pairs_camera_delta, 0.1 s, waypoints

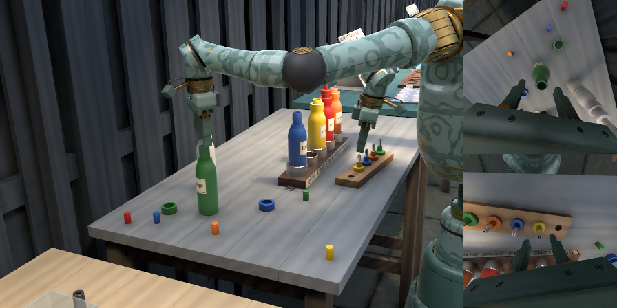R 376 -24 1542, -14 92 36, -24 32 -92, 38. L -70 -40 1325, 5 94 33, -34 -29 89, 57. Base. Camera 593, -5 -95 -32

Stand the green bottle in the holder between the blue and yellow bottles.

R: position x=-1 y=+12 z=+4 rotation rx=-0.1 ry=+0.4 rz=+0.3 | L: position x=+1 y=+10 z=+5 | base forward=+0 left=+0 turn_left=-0.1
